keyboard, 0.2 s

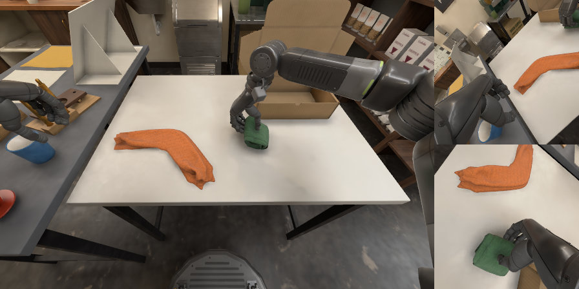R 108 399 389, 42 90 -11, -87 43 24, 37, tips 15 21 124, 21 73 125, 4 73 125, -13 70 122, -28 72 109. L -360 260 252, 0 100 0, -21 0 -98, 39, tips 15 -20 124, 21 -74 125, 4 -73 126, -13 -74 122, -27 -76 109. Base. Head 0 43. Camera 422, 0 78 62, 100 0 0

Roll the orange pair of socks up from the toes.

R> a2 r24 s1 i2 j8 z3 thumb 0 -10 0 index 0 10 0 middle 0 10 0 ring 0 12 0 little 0 12 0
